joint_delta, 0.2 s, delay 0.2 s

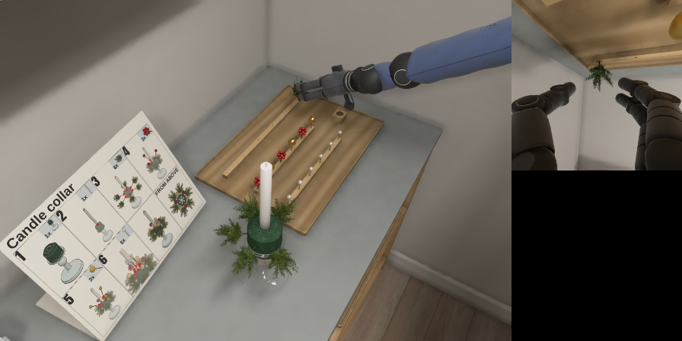R joints 38 75 -75 78 4 -21 8, 812 -867 100, 78 -31 -55, 37 93 1, 72, tips 0 -48 177, 15 46 178, -15 46 178. Torso joints 918. Base. Camera 370 175 898, 36 -58 -73, -85 -53 0

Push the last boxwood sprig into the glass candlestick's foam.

R519479478466502512502501t500500500i500500500m500501500 B500500500
